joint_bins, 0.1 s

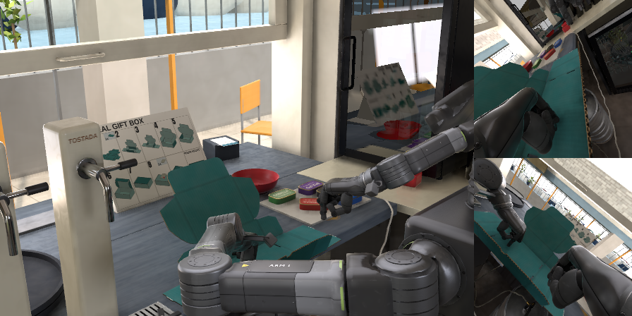R joints 120 54 -120 134 39 -54 85, 445 -137 132, 33 11 -94, 89 29 35, 0, tips 23 47 82, 17 51 125, 6 44 76, -10 40 67, -23 38 61. L joints 83 36 -92 87 97 -36 -18, 540 49 15, 10 -17 -98, -46 87 -19, 0, tips 21 -44 80, 17 -47 124, 6 -43 75, -10 -40 66, -22 -39 60. Torso joints 379. Base. Camera -378 930 729, 70 -64 -31, -68 -73 -2

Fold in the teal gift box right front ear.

122 138 124 133 117 133 125 0 128 128 128 128 128 128 128 128 128 128 128 128 128 128 128 128 128 128 128 128 128 129 0 128 128 128 128 127 128 128 128 128 128 128 128 128 128 128 128 128 128 128
